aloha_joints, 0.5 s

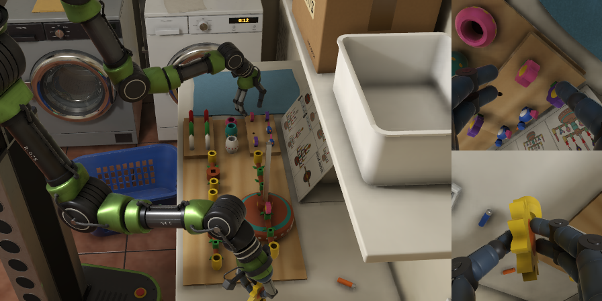R joints 7 19 89 -12 -68 -148, 653 -297 172, 9 13 -99, -82 58 0, 11, tips 0 -16 146, 12 11 146, -12 14 146. L joints 36 12 84 0 -55 -165, 527 517 84, 11 -11 -99, 68 73 0, 57, tips 0 37 146, 12 -36 147, -12 -36 146. Torso joints 785. Base. Camera 707 -1022 1233, -13 74 -66, 99 17 0
[0.626, 0.205, 1.471, -0.007, -0.965, -2.888, 0.45, 0.000, 0.037, 0.146, 0.012, -0.036, 0.147, -0.012, -0.036, 0.146, 0.130, 0.331, 1.551, -0.209, -1.193, -2.591, 0.09, 0.000, -0.016, 0.146, 0.012, 0.011, 0.146, -0.012, 0.014, 0.146, 0.785, 0.000, 0.000, 0.000]

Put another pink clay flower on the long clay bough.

[0.617, 0.208, 1.378, -0.020, -0.869, -2.864, 0.30, 0.000, 0.028, 0.144, 0.012, -0.028, 0.146, -0.012, -0.029, 0.146, 0.130, 0.331, 1.553, -0.209, -1.194, -2.592, 0.00, 0.000, 0.006, 0.136, 0.012, -0.004, 0.140, -0.012, -0.004, 0.137, 0.785, 0.000, 0.000, 0.000]
